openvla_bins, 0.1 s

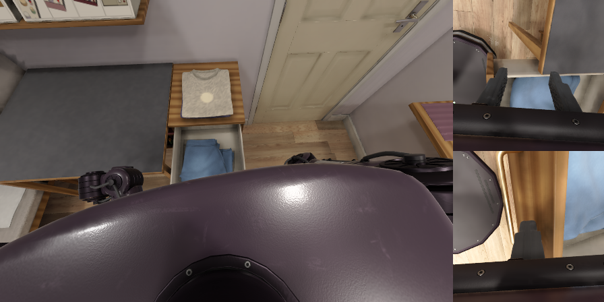R -63 237 730, -3 -2 100, -6 -100 -3, 0. L -348 121 623, -2 14 99, -8 -99 13, 55. Base. Camera 881, 0 -39 -92

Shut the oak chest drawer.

128 124 130 131 127 127 0 128 128 128 128 128 128 127 128 128 128
